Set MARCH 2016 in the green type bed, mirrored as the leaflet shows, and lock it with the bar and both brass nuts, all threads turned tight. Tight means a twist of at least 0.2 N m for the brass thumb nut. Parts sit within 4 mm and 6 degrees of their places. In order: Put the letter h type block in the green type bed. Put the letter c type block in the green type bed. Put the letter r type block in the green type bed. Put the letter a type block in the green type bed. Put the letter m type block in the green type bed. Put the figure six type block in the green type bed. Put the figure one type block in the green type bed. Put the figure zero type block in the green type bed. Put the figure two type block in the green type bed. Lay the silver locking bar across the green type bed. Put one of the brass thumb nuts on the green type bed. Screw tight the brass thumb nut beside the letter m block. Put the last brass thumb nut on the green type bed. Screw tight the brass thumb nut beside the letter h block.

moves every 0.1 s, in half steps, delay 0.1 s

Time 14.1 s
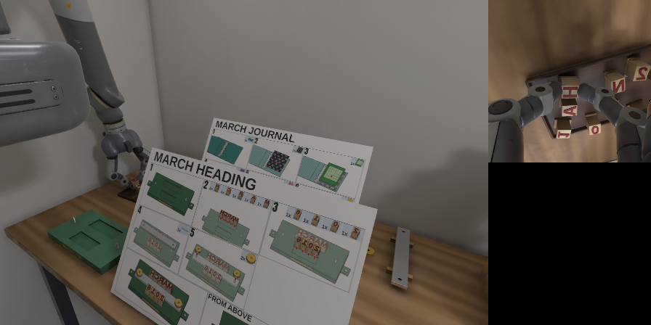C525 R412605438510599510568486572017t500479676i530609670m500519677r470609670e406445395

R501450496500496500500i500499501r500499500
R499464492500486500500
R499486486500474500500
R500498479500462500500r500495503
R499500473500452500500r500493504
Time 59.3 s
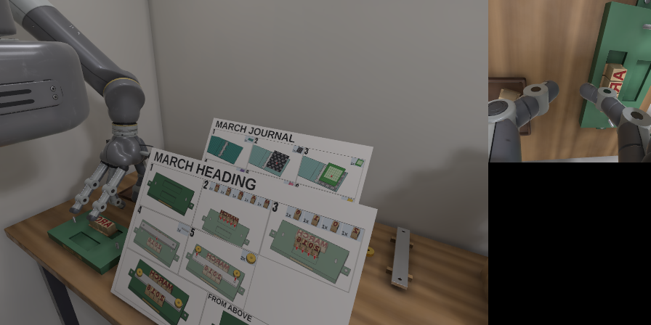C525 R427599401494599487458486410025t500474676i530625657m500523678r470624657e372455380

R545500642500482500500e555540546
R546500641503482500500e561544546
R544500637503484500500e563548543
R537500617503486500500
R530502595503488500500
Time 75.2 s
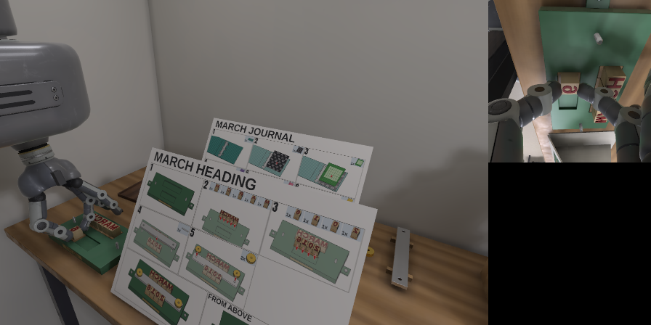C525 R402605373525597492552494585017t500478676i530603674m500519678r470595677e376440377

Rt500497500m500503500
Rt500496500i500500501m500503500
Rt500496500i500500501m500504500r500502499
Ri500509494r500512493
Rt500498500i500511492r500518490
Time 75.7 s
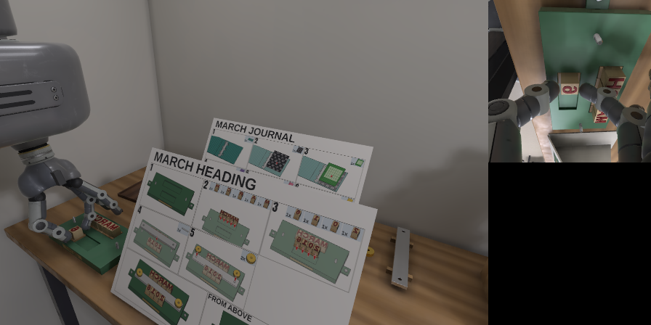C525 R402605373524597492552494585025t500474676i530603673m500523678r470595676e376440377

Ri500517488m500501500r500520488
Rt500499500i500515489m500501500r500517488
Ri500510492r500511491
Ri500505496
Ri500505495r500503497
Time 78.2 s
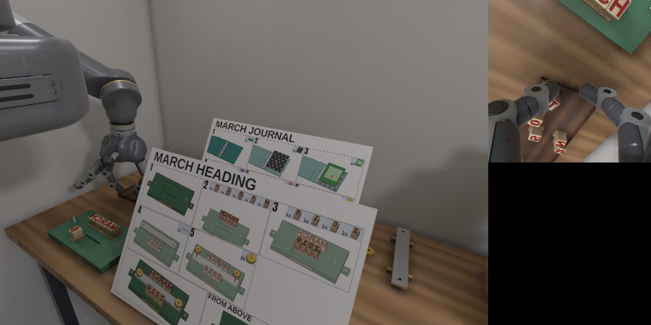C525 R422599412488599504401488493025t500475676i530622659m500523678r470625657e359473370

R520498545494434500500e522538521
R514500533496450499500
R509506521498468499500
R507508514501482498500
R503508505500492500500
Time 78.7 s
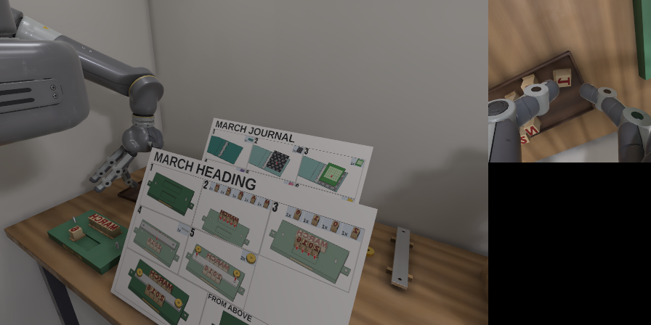C525 R427599422489599491421486440025t500475676i530622659m500523678r470625657e365483377

R502506501500498500500
R500504500
hold
hold
hold
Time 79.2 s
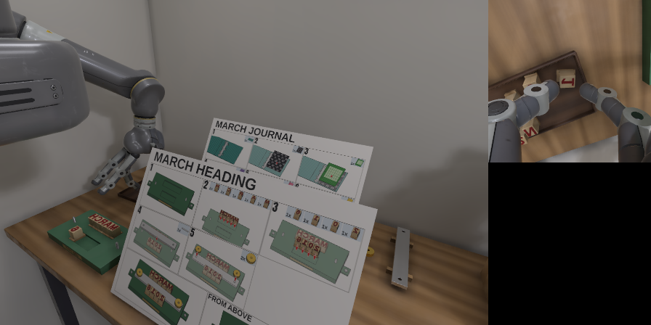C525 R427601423489599491424486437025t500475676i530622659m500523678r470625657e366484377

R500506500
R500514500500498500500
R501522498500496500500
R500526500500496500500
R498522499502496501500
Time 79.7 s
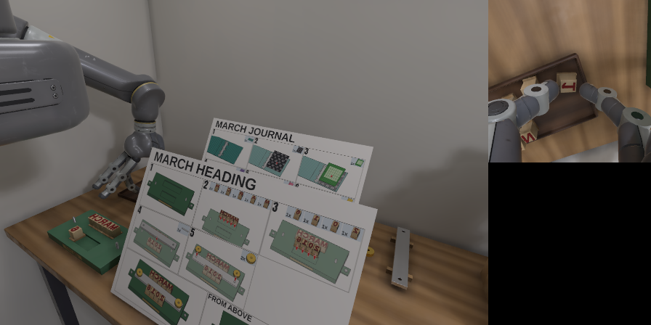C525 R427604423489599490425486436025t500475676i530622659m500523678r470625657e366486377

R498516499503496500500t500504500i500502498m500497500
Rt500505500m500496500e497514495
R500502500t500505500m500496500
Rt500501500m500499500
Rt500503499m500494498r500498501
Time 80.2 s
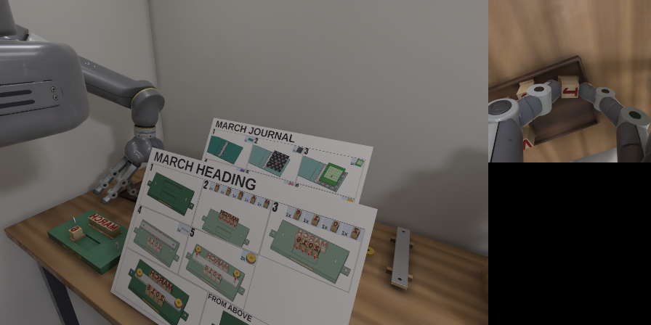C525 R427607423490599491426487434019t500478676i530621660m500521678r470625657e366490376

Rt500506498i500499501m500489496r500493506
Rt500509496i500495504m500485494r500493506
Ri500492506m500487495r500492506
Rt500510496i500492506m500486495r500492506
Ri500492506r500492506
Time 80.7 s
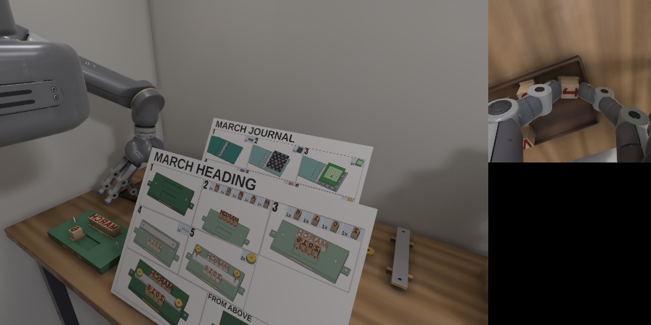C525 R427607423490599491426487434017t500479675i530615665m500519677r470615664e366490376

R500496500t500509497i500492505r500492505
R501478498i500495503r500492505
R500458497r500492505
R496450486500498500500i500496502r500492505
R489454467497494500500i500495503r500493504e474468478
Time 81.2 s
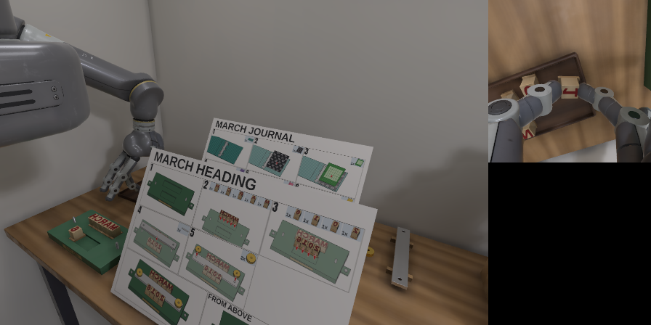C525 R427601422490599492426487434016t500479675i530606671m500519677r470604672e365486376

R472472427497488500500e452484449
R456490390500482500500i500496502e437488426
R448500363500478500500e426494401
R446502350500476500500e428492387
R449500358500476500500i500498501r500499500e441476393
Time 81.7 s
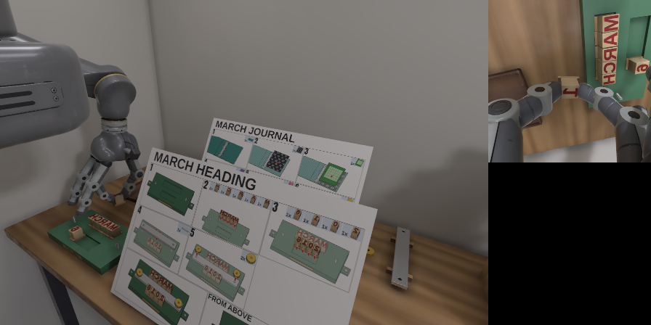C525 R417596395491599490437487423016t500479675i530599675m500518677r470598675e351481359

R457502375497478500500
R468512413497484500500i500498501r500498500e487448468
R482522453497492500500r500497501e504450511
R493526484e511480525
R498524496e509502521
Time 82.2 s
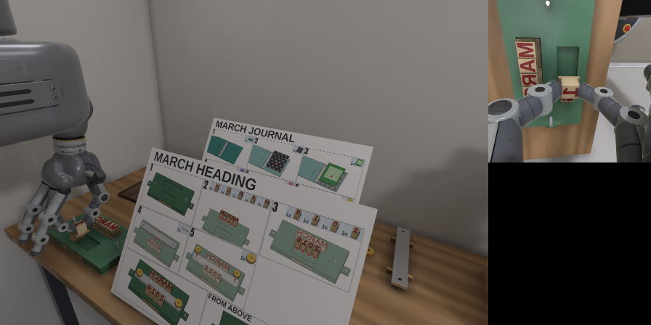C525 R408599370493599489449487415015t500479675i530598676m500518677r470595676e342471342

R500514500e505506512
R500504500e504498508
Re502496504
hold
hold
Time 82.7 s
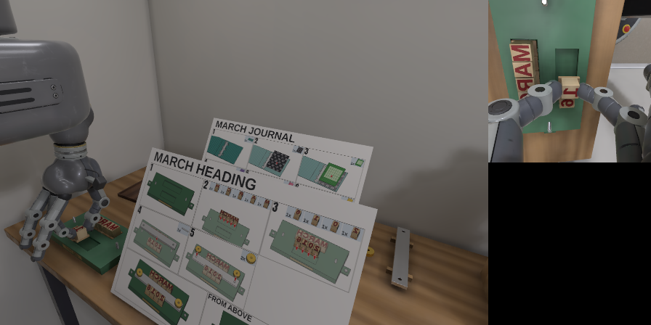C525 R407602370493599488449486415015t500479675i530597676m500518677r470594676e343471345

R500500503501500498500
R499504504505500497500e500492497
R497506503505500497500e500486500
R499504502504498495500e500488497
R499506502e505490507
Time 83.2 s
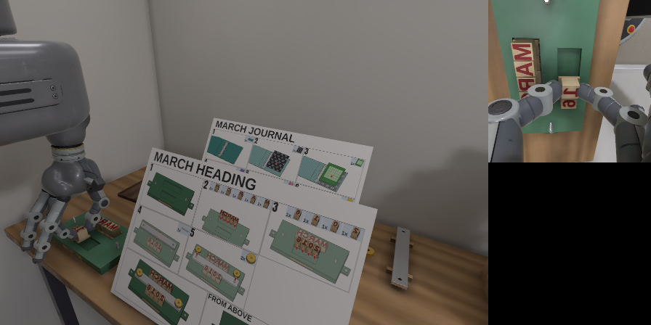C525 R407603371495599491449490415014t500480675i530597676m500518677r470594676e343470345

R497510500e507492514
R499510502e509492518
R499506502e507492514
R497504500
hold
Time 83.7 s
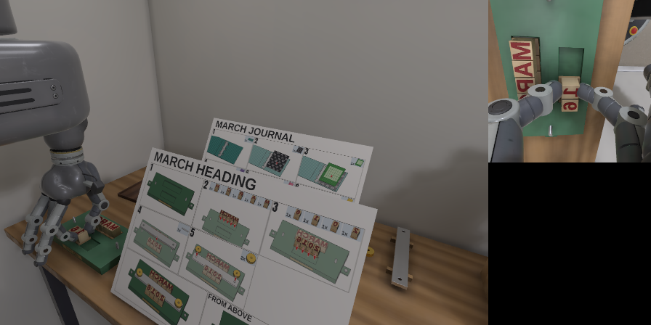C525 R407605371496600491449491414015t500480675i530597676m500518677r470594676e345468348

hold
Rt500507498i500499500m500490497
Rt500502499m500496499e507492511
Rt500499500i500501500m500500499
Rt500498500i500501500m500501500
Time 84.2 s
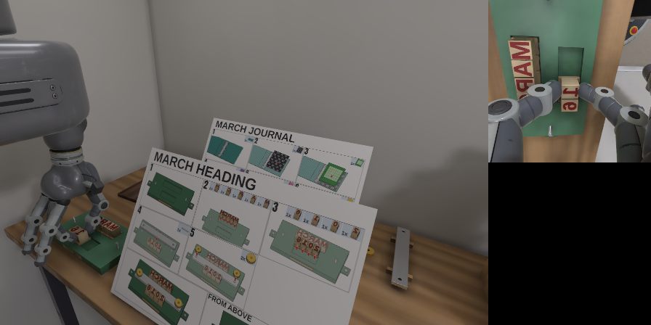C525 R407605371496600491449491414018t500479676i530596676m500520678r470594676e345467349

Rt500497500m500502500
Rt500496500m500503500
Rt500495500i500513492m500504500r500514492
R502500501t500494500i500520487r500520489
Ri500520487r500520488
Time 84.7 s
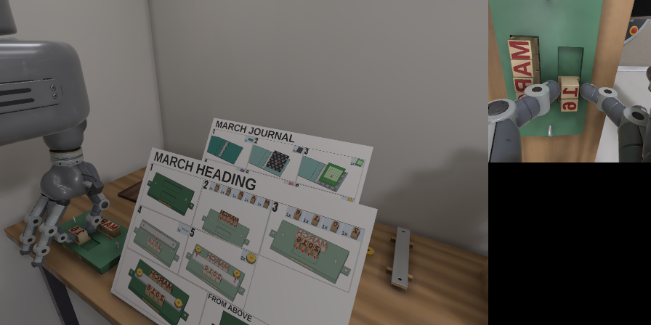C525 R406605371496600491450491414025t500476675i530604672m500524678r470601673e345466349

Rt500494501i500514489m500501500r500517489
Rt500494501i500508493r500511491
Rt500493501i500504496r500507494e508490515
Rt500493502i500505496r500504497
hold
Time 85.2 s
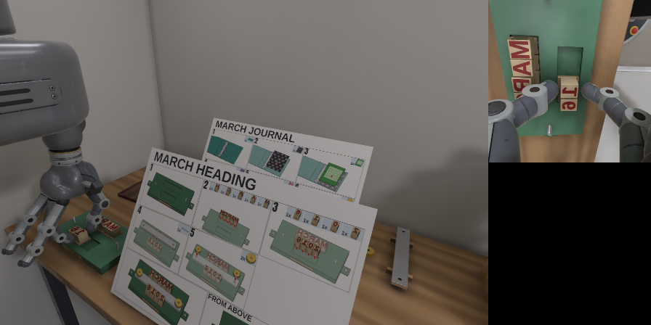C525 R406605371496600492449491414028t500473675i530619662m500525678r470623658e346465350

R502500501t500493502i500505496
R503490503t500493502
R503478503499502502500t500499501m500498500
R502470501499504502500t500504499m500496499
R502472504500510500500t500509498i500496503m500491498r500496503
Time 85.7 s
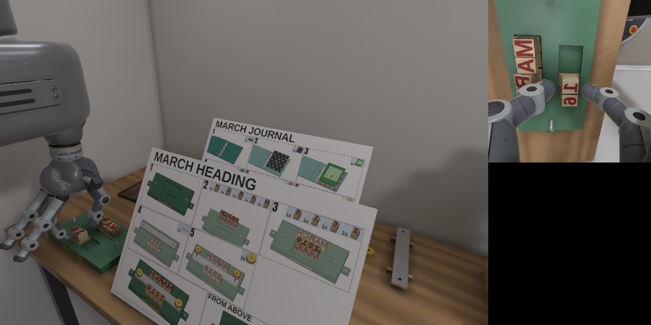C525 R407602371496600492449491415032t500469676i530624657m500524678r470625657e346462351

R504484508498518499500t500504500i500500499m500500501r500500499
R507494511498526499500t500503500i500500499m500498500r500501499
R509500518498536499500t500500501i500503498m500504501
R512500520498546499500r500501499e531484541
R512500526497556500500e535480548
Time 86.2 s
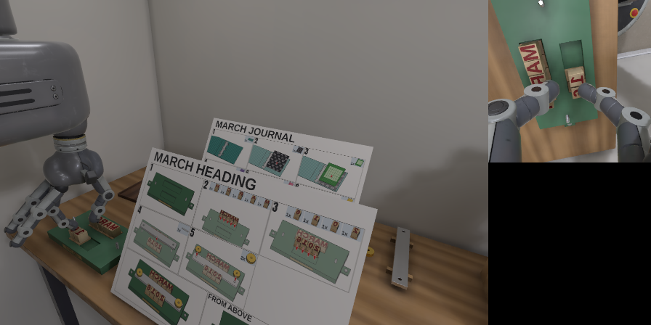C525 R408599375495600492429491431024t500475676i530625657m500522678r470625657e351456356

R512500529496564499500e544478553
R517500533496574499500e553474558
R520498538496582499500e562472560
R522500542494592500500e571472562
R522500545493600502500e576472562
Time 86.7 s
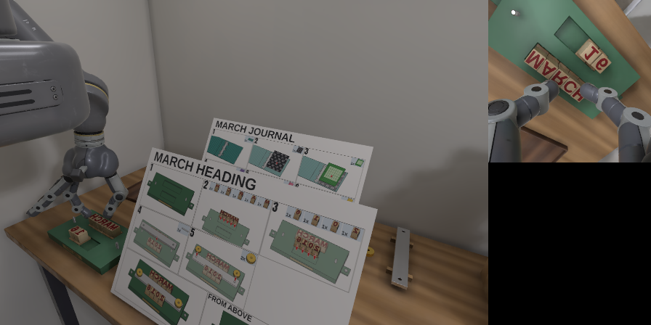C525 R413599384490599494401490494025t500474676i530625657m500523678r470624657e364449371

R524500546495604503500e580472557
R524498546496606505500e585472551
R524498546496608505500e586474544
R524498546498608506500e580476536
R524500546499606507500e576478530
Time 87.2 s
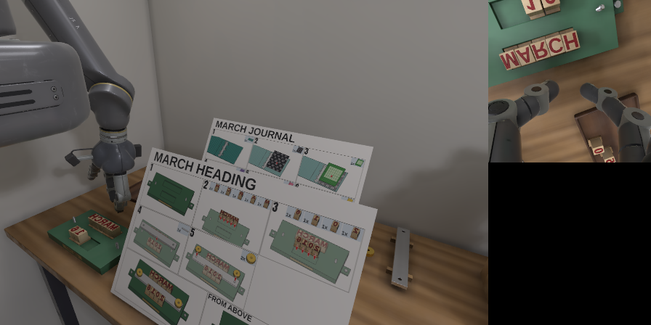C525 R419599397485599503444489582026t500474676i530625657m500523678r470624657e387441385

R522500545499606507500e572480524
R521498546500608506500e560482516
R521498546503608505500e546484510
R521500546503606505500e536490507
R521500546505606504500
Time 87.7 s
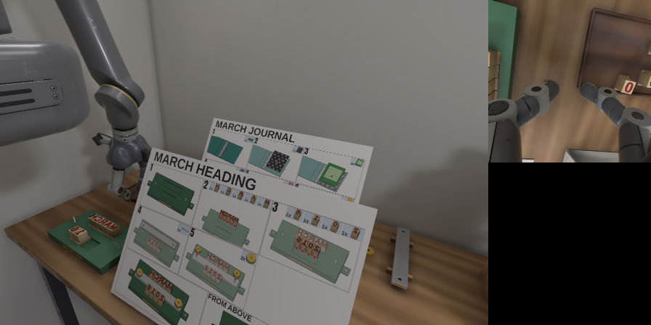C525 R425599410490598518544488589026t500474676i530625657m500523678r470624657e405436391

R518500547506604502500
R518500544506602502500
R516498543507594501500
R513500540506586500500
R512500536504576498500
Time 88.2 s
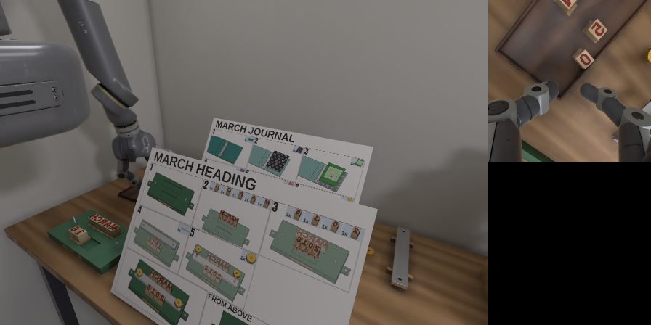C525 R431599423509597523598488512026t500474676i530625657m500524678r470624657e408435392

R510500532504566498500
R511500527503558497500
R508500525503548497500
R506500521503538497500
R507500514503530497500
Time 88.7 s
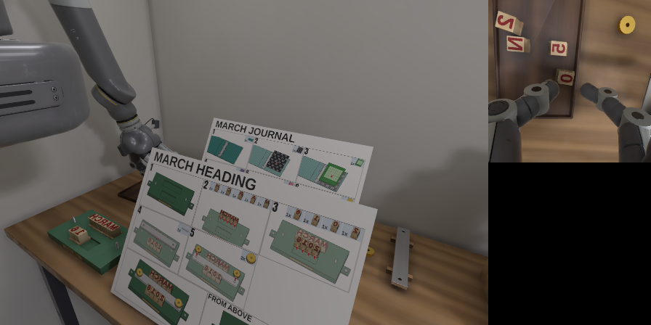C525 R434599431522596516589487456026t500474676i530625657m500524678r470624657e401439391

R504502508501518498500
R503506505501510498500
R502510504
R500508500500502500500
R500504500500500500500
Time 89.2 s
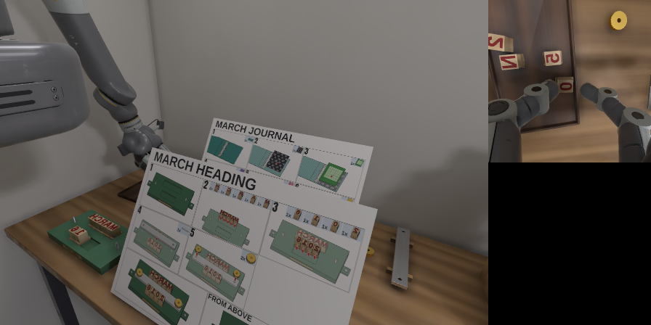C525 R435601433525596514582487444026t500474676i530625657m500524678r470624657e397443391

hold
hold
hold
R498506499
R498512499
R498520499
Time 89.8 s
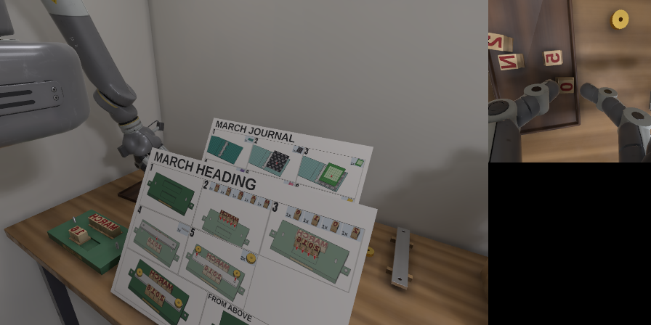C525 R435602432525596514582487444026t500474676i530625657m500524678r470624657e397444391

R500526500
R500522500
R498514499t500505499m500496500
R498506499t500506499
R500502500t500506500m500495500
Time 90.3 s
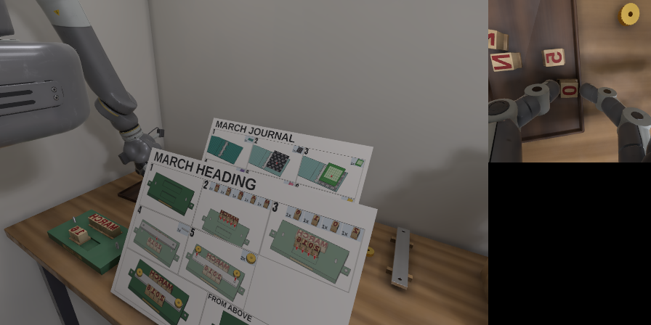C525 R434607432525596514582486444022t500476676i530625657m500522678r470624657e396449393

Rt500501500m500499500
Rt500502499i500499501m500494498r500498502
Rt500506497i500495504m500488495r500495504
Rt500509496i500491507m500485494r500493506
Ri500492506m500487495r500492506
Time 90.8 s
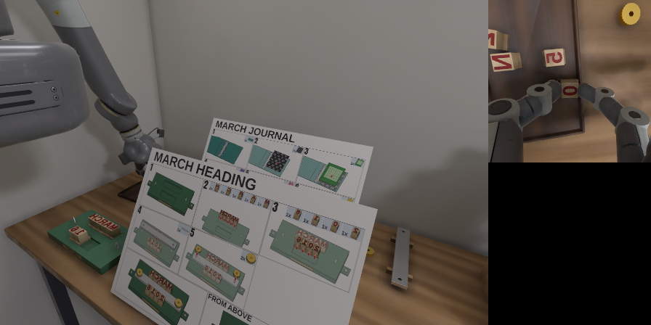C525 R434607432525596514582487444017t500479676i530621660m500519677r470621659e396449393

Rt500509497i500492506m500487496r500492506
Ri500492505r500492506
R500496500i500492505r500492505
R500480500i500492505r500492505
R500460500i500492505r500492505
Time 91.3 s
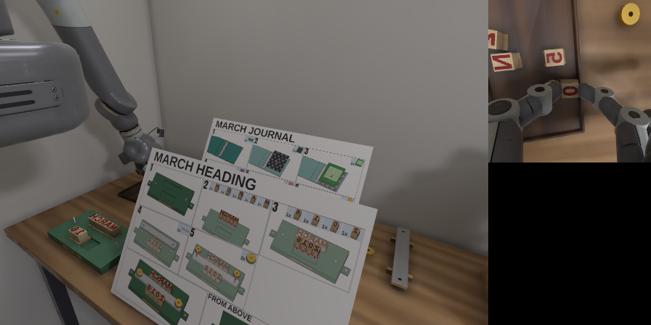C525 R434606432525596514582486444017t500479675i530608669m500519678r470609668e396449393

R500450497i500492505r500492505
R500452494500496500500i500492504r500492504
R500470494500488500500r500492504
R498490490498480499500
R496500483497470500500i500497501
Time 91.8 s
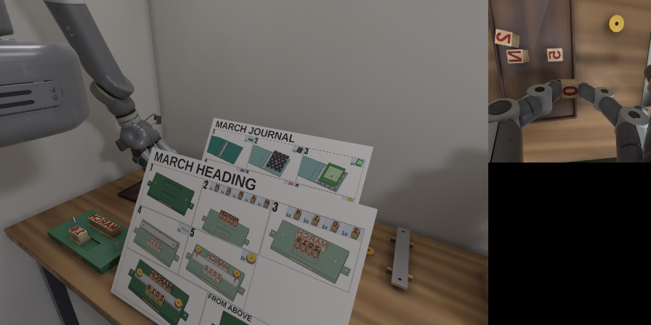C525 R434596431525596516585487449017t500479675i530597675m500519678r470597675e397438389

R494500482500462500500
R497500476500452500500e517488501
R494500469500444500500
R491500464500436503500
R490500463500426503500
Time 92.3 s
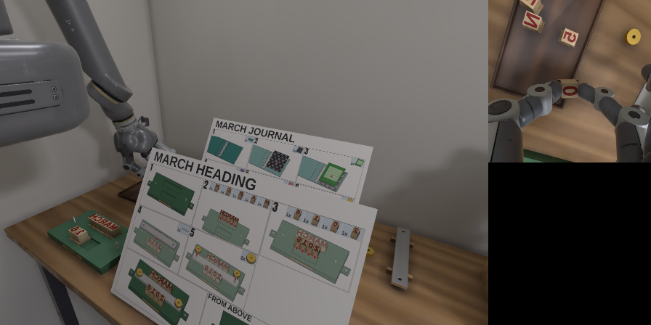C525 R432596425516596525599486492017t500479675i530595676m500519678r470595676e401435389

R492500460500416500500e516498506
R490500455500408500500e509504505
R487500453499402502500e514508509
R489500451499398502500e515512510
R489500451500396500500e508516509
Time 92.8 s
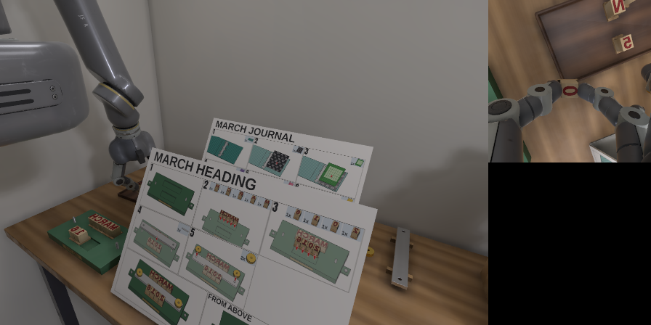C525 R428596413491596527570486570017t500479675i530595676m500519678r470595676e405435391

R489502451500396500500e496520507
R486500454499396502500e486522504
R485500456499396502500e472524500
R486502457500396500500e460524495
R485502456498396499500e449526489
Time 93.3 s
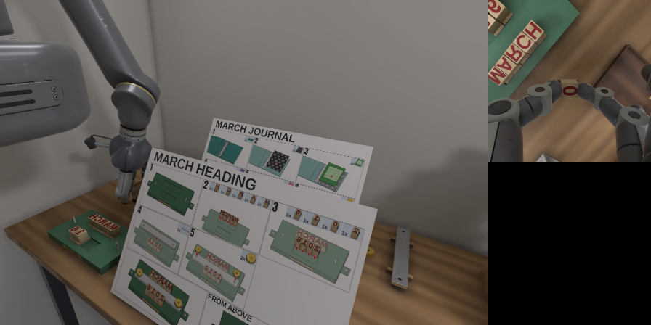C525 R424596399471596507477486596017t500479675i530595676m500519678r470595676e401440392

R482500456498398499500e437526481
R482500456500398500500e428526474
R480502455500396500500e420526464
R479500456498396499500e412522452
R479500456500400497500e414518444
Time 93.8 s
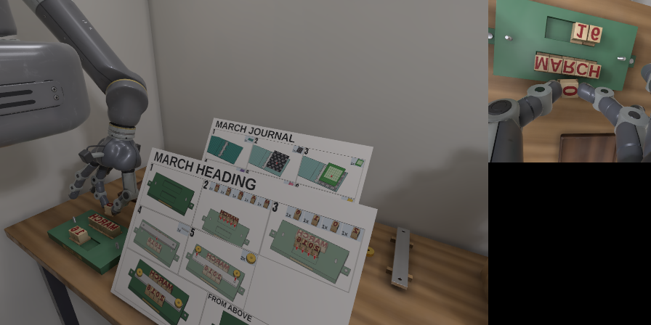C525 R419596386479596480406486531017t500479675i530595676m500519678r470595676e383447386

R479500456501406498500e413516435
R481500458500414500500e420516433
R483500465498422499500
R486502467500432497500
R486500470501440498500
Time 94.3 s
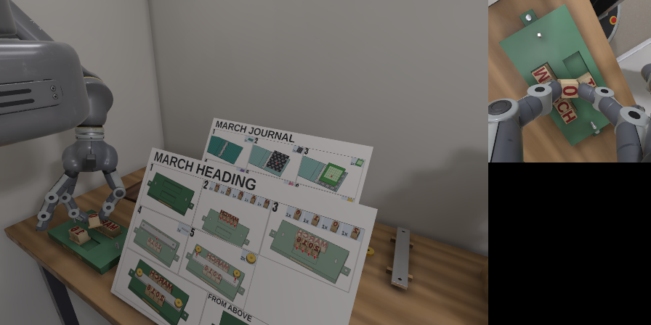C525 R414596375501596471414486450017t500479675i530595676m500519678r470595676e361451369

R488500474500450500500e458506444
R491500479500458500500e464510449
R496500483500468500500
R495502488500476500500
R496512492500486500500
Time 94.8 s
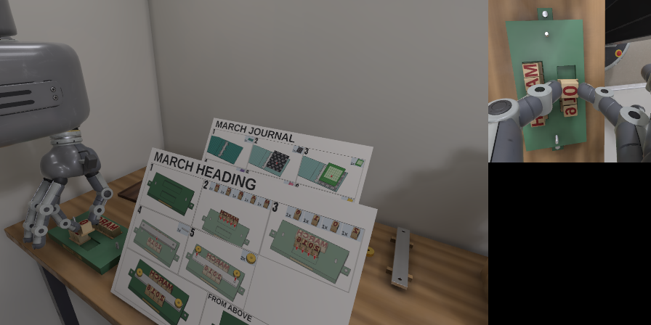C525 R412596369513596474442486420017t500479675i530595676m500519678r470595676e351452355

R498522496500494500500
R498526499
R500522500
R500512500
R501504498
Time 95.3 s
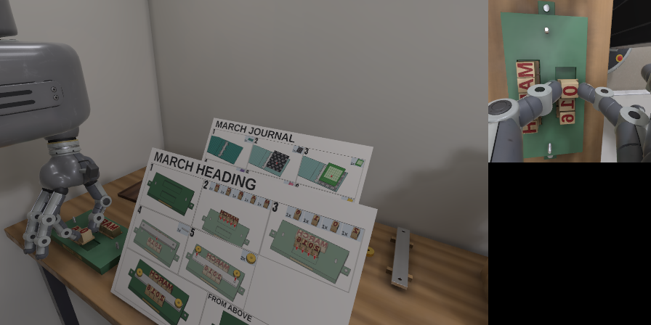C525 R411601368514596475446486417017t500479675i530595676m500519678r470595676e349457354

hold
hold
R499502502500498500500
R497504503
R497506503
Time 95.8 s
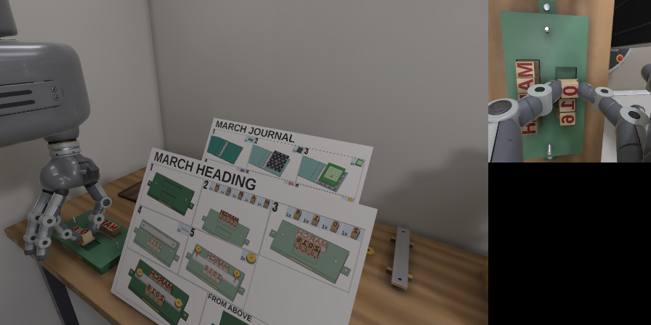C525 R411602368514596475447486417017t500479675i530595676m500519678r470595676e349457354

R497508503
R499508502
R499510502
R499510502
R499508502
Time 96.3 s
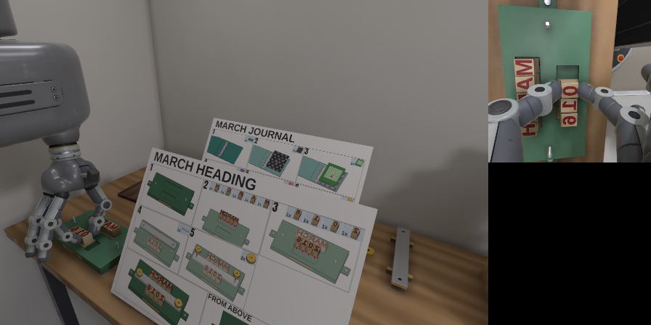C525 R410605369515596475447486417017t500479675i530595676m500519678r470595676e349460355

hold
hold
Rt500506498m500489496
Rt500502499m500496499
Rt500499500m500501500
Rt500498500m500502500
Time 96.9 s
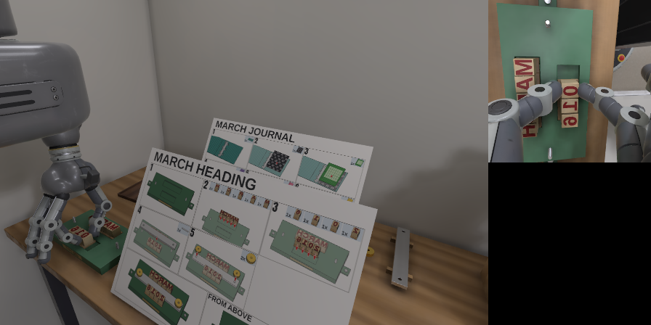C525 R410605369515596475447486417017t500479675i530595676m500520678r470595676e349460355

Rt500496500m500503500
Rt500495500m500503499
Rt500495501m500503500
Rt500495501m500502500
Rt500495501
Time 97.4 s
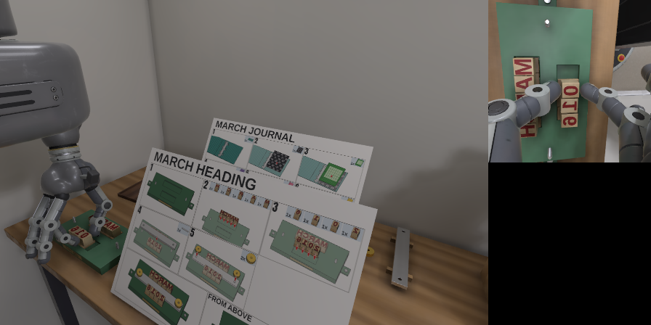C525 R410605369515596475447486417024t500477675i530595676m500524678r470595676e349460355

Rt500494501
Rt500494501
R500500503t500494501
hold
R500490503t500494502
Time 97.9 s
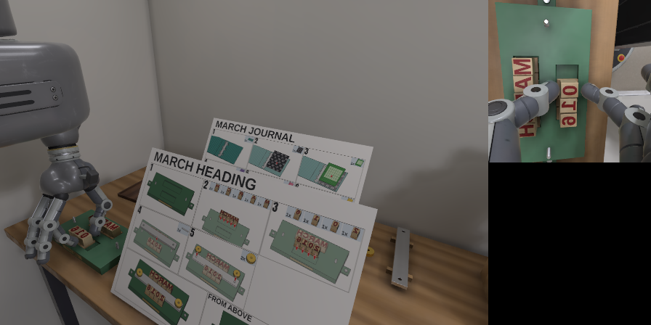C525 R410605369515596475447486416027t500475675i530595676m500525678r470595676e349460355

R500478503i500530481r500530481
R502472504500502500500t500502500i500528482m500496499r500528482e499480492
R502472504500508500500t500508498i500515490m500491497r500515490e503480497
R502484510500516500500t500504500i500508493m500499501r500508494e508488509
R504494517500524500500t500502499i500504497m500498500r500504497e515496523
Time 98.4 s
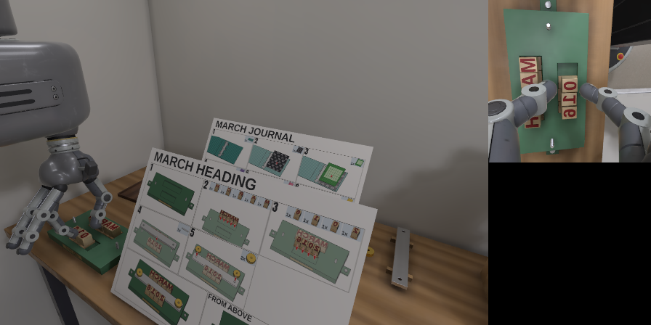C525 R410599370514596475444487418024t500473676i530619661m500521677r470620661e349455354

R506500521498534499500t500499501i500505496m500504502r500505496e525496539
R507500526500542500500e533496548
R509500533500550500500
R509500539500558500500m500501500
R511500543500568500500
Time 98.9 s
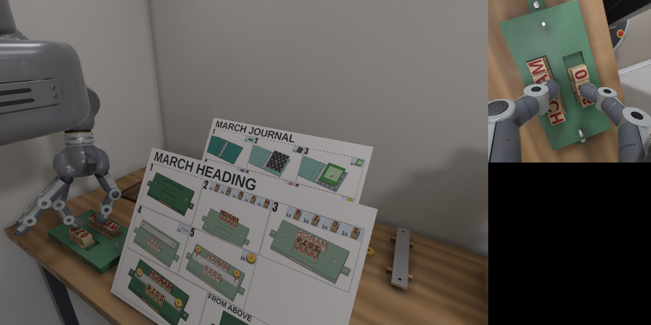C525 R412599376505596472419487443025t500474676i530624657m500523678r470625657e357454364

R511500549501576498500e558492559
R513500553501584498500e566492558
R512500557500594500500e573488559
R514498561500600500500e576484553
R515498563500602500500e574482546
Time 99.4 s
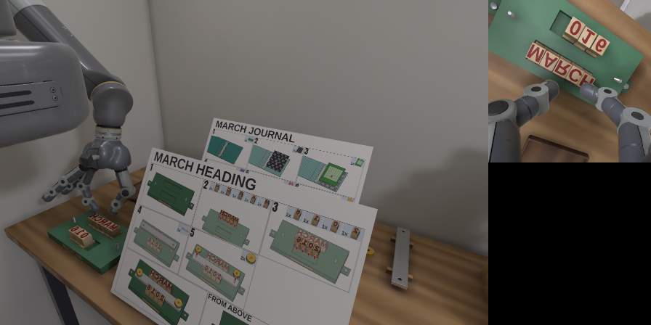C525 R414599390485596476402489515026t500474676i530625657m500523678r470625657e374451381

R514500561500604500500e570480538
R513500563500606500500e564478530
R513500563500606500500e553478521
R510498563500604500500e545478515
R508498562500604500500e538478508
